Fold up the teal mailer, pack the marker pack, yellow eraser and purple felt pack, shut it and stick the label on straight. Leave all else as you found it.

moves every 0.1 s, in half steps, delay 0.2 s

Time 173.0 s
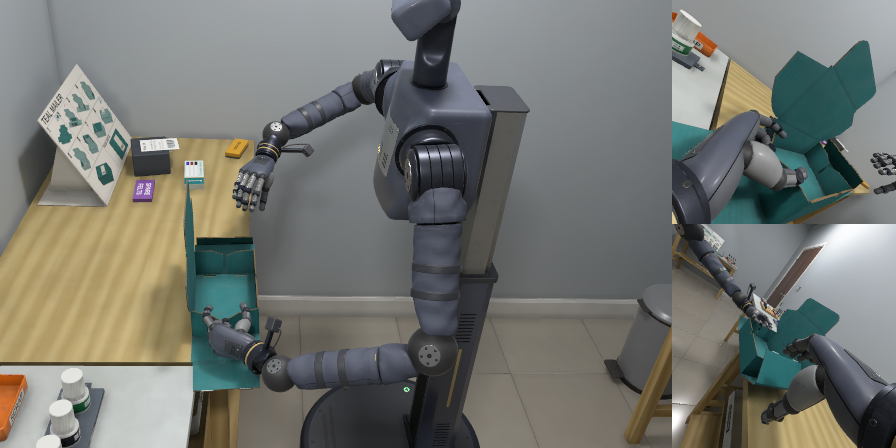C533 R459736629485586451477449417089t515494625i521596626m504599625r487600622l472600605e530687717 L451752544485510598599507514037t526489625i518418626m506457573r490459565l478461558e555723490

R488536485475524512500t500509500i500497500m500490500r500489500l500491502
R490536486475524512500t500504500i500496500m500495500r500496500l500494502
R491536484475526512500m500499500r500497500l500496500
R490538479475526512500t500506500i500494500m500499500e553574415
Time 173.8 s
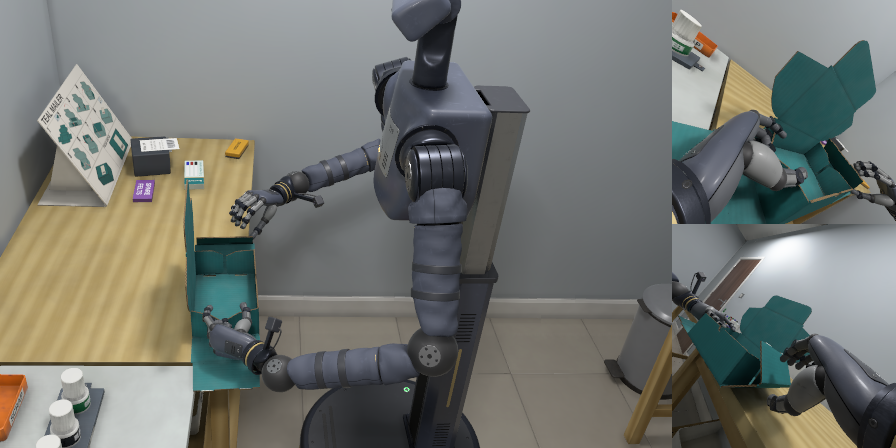C533 R454750621452558435466419453056t515512625i521581626m504584626r487584622l472585609e554719690 L451752544485510598599507514037t526489625i518417626m506457573r490459565l478461558e555724490

R486474445512478493500m500501500
R491474453516470491500
R492484458516468491500
R492490461514466493500
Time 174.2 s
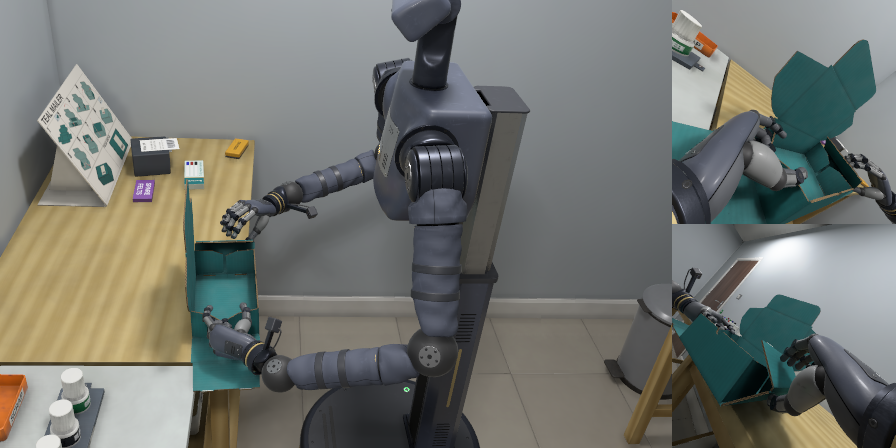C533 R451748609455559433467419451057t515511625i521582626m504582626r487583622l472585609e546721688 L451752544485510598599507514037t526489625i518417626m506456573r490459565l478461558e555724490

R493494464514464493500
R490496469514466493500
R489500473516468494500e417472502
R489504481519468496500
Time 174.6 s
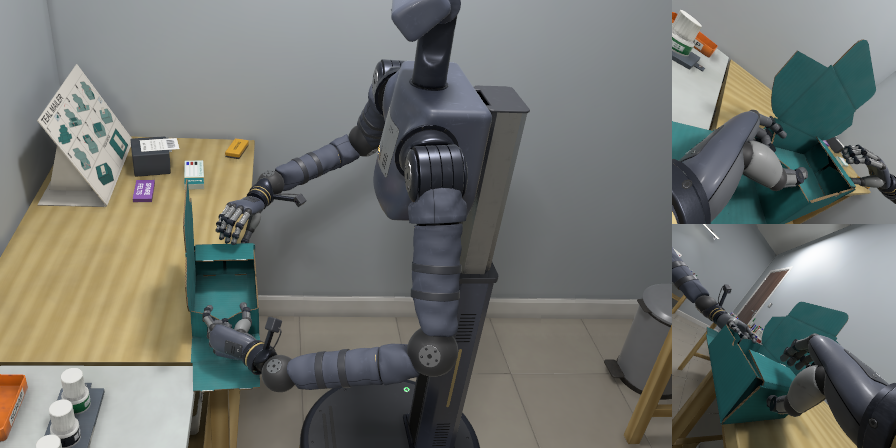C533 R450746601475569432477427435058t515510625i521582626m504583626r487583622l472585609e527715695 L451752544485510598599507514037t526489625i518417626m506456573r490459565l478461558e555724490

R486506488521468497500
R487508491521468497500
R489508488521470497500t500502500
R492510487526478498500
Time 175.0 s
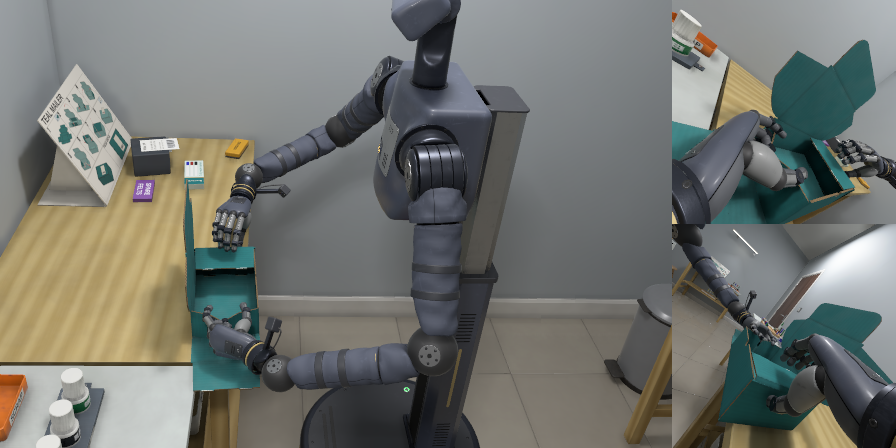C533 R449747597493578438493438422058t515510625i521583626m504583626r487583622l472585609e511709694 L451752544485510598599507514037t526489625i518417626m506457573r490459565l478461558e555724490

R495512487532486500500t500502499
R495514487535490502500t499502499
R496516488537494503500
R498516489532498502500
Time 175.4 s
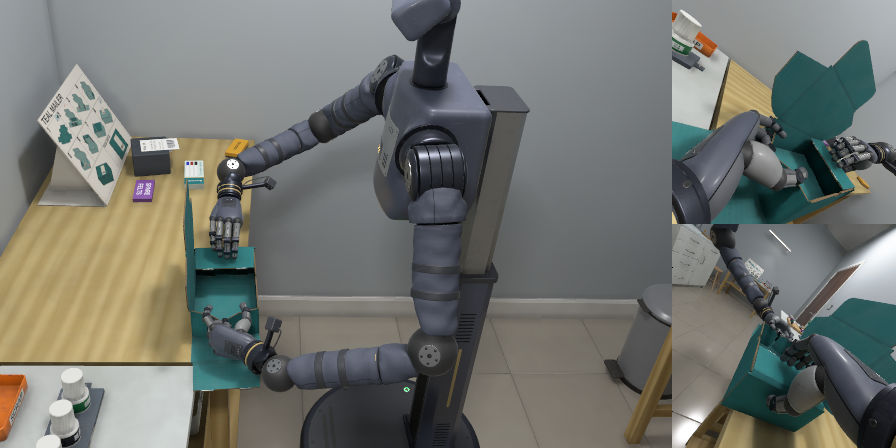C533 R448749596503589454506454411058t515510624i521583626m504583626r487583622l472585609e499705691 L451752544485510598599507514037t526489625i518417626m506457573r490459565l478461558e555724490

R497514491527498503500
R496510495516498501500
R497504498t500501501
hold
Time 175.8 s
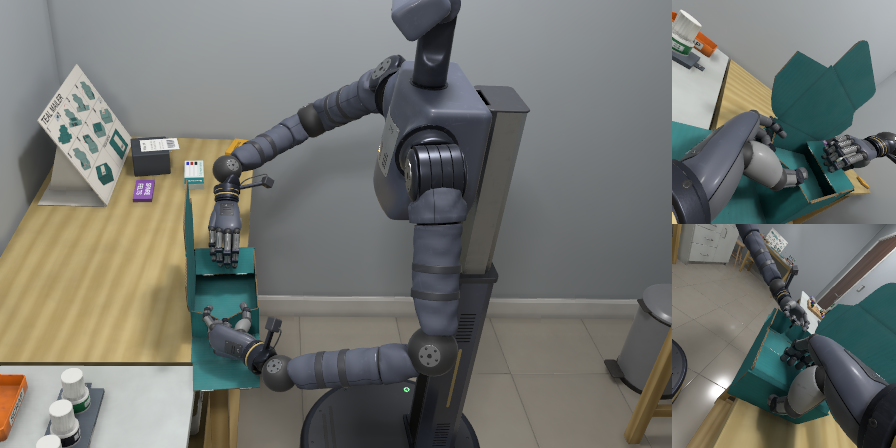C533 R448752594502597477510477403057t515511624i521583626m504583626r487583622l472585609e491700688 L451752544485510598599507514037t526489625i518417626m506456573r490459565l478461558e555724490

hold
hold
Rm500500499
hold
Rt501501500
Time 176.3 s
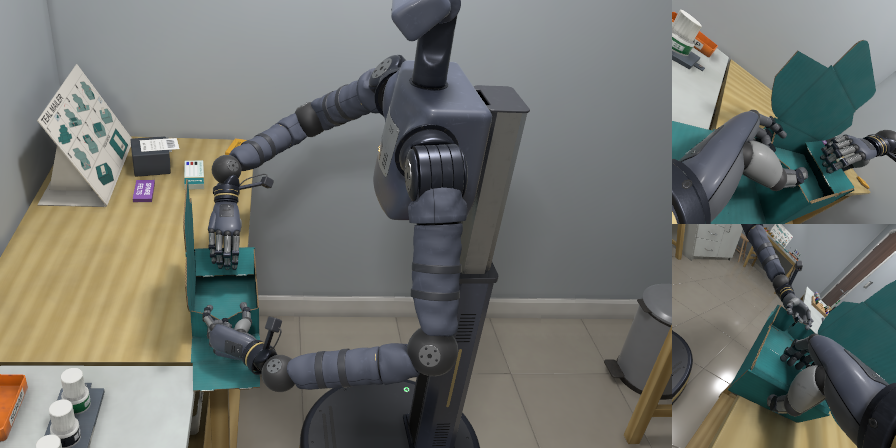C533 R448753594502598479511479403057t515511625i521583626m504583626r487583622l472585609e490700688 L451752544485510598599506514038t526489625i518417626m506457573r490459565l478461558e555724490

hold
Rm500500501
R497504498i500496500m500496501r500496500l500495500
R496512499509500501500t500499500i500495500r500495500l500494500
R496522499516500501500i500495500m500501500r500495500l500494500e481490492
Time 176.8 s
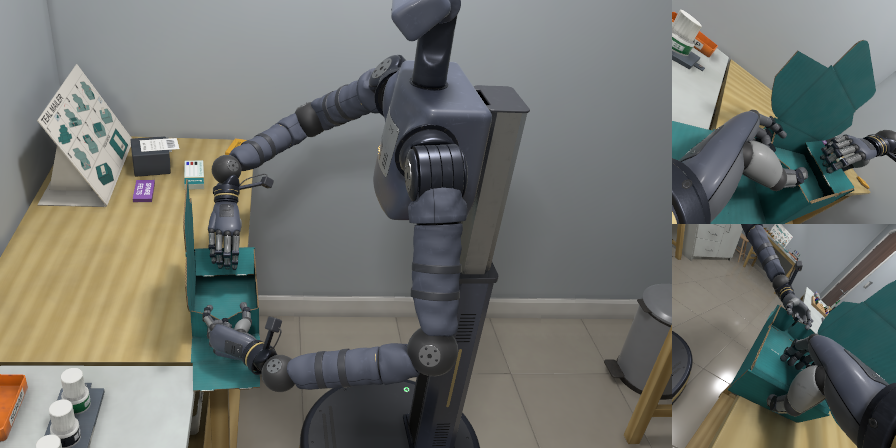C533 R448753594502598479511479403057t515511625i521583625m504583625r487583622l472585609e490700688 L451752544485510598599506514038t526489625i518417626m506457573r490459565l478461558e555724490

R496526502516500501500i500495500m500502500r500495500l500494500
R495528504514500500500t500505500i500498500m500498500r500495500l500496500
R497530505513500502500t500508499i500497499m500495499
R498528503513500502500t500508499
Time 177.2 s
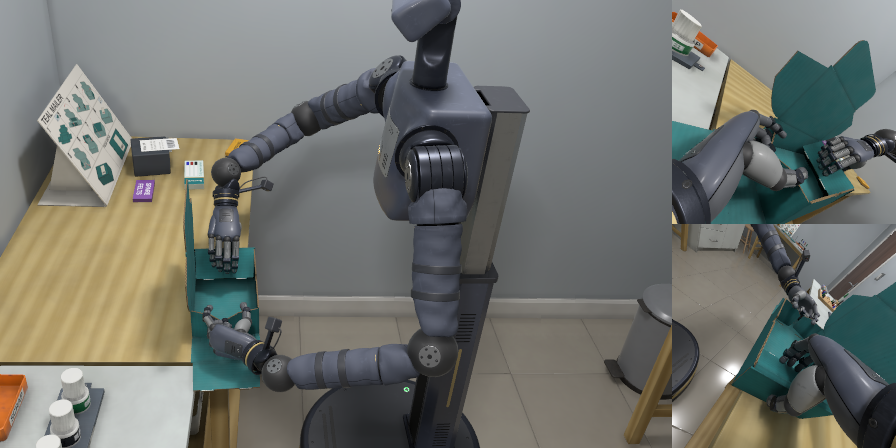C533 R448756595501599487511487401055t515510625i521577625m504582626r487578622l472578609e488699686 L451752544485510598599506514038t526490625i518417626m506457573r490459565l478461558e555724490

R498518503512500501500t500507499i500496499m500496499r500496500l500498500
R496510502512500501500t500505500m500496500l500497500
R497504505t500504500i500496500m500496500r500498499l500496500
R497502505t500503500m500497500r500498499l500497500
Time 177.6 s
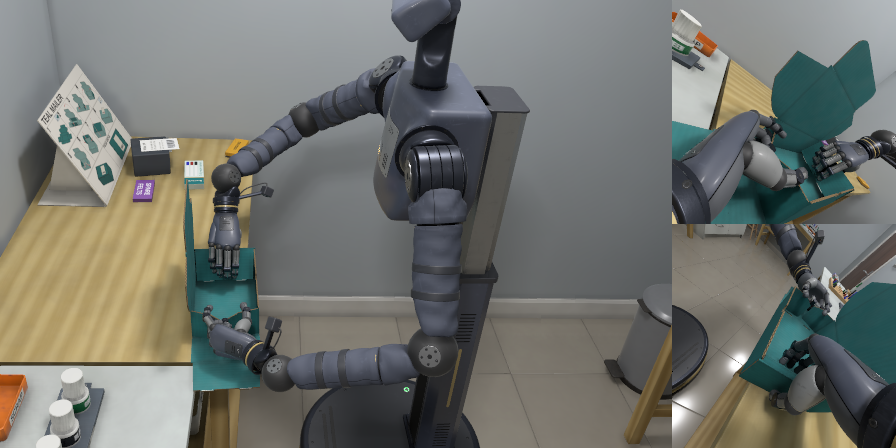C533 R448761596500600497511497401043t515519624i521574625m504577625r487574622l472575609e486699684 L451752544485510598599506514038t526490625i518417626m506456573r490459565l478461558e555724490

R496502507t500503500i500496500m500497500l500496500
R496500507t500503500i500496500m500497500r500499500
R496498507t500503500i500496500m500497500l500497500
R497498505t500503500i500496500m500497500l500498500
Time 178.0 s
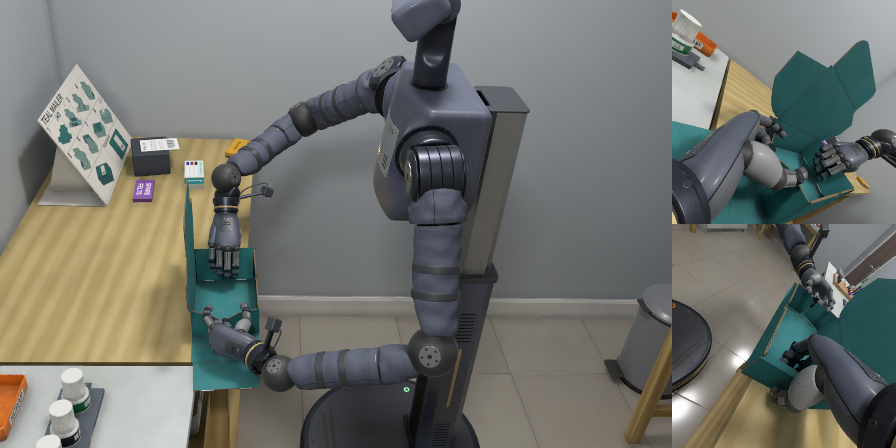C533 R448761597500600500511500401035t515523624i521572625m504573625r487572621l472571609e486698684 L451752544485510598599506514038t526490625i518417626m506456573r490459565l478461558e555724490

R497500505t500504499i500495499m500497500l500497500
R497500505t500505499i500494499m500496500r500499500
R497498505t500506499i500493499m500496500l500497500
Rt500506499m500496499
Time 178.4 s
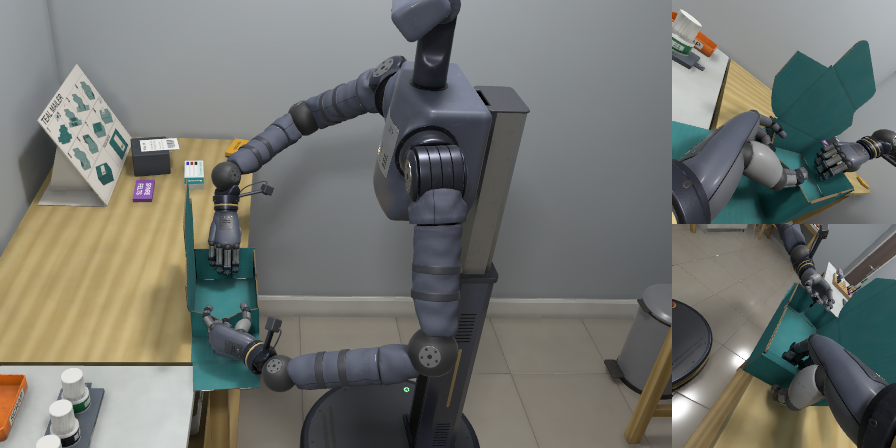C533 R448761599500600500511500401029t515526624i521569625m504570625r487571621l472568609e486698685 L451752544485510598599506514038t526490625i518417626m506456573r490459565l478461558e555724490

R497498501t500506499i500493499m500496499r500499500l500498500
R497498501t501506499i499493499m500496499r500499500l501497500
R496498499t501507498i499493498m500496499
R496498499t501508498i499493498m500496499r500499500l500497500
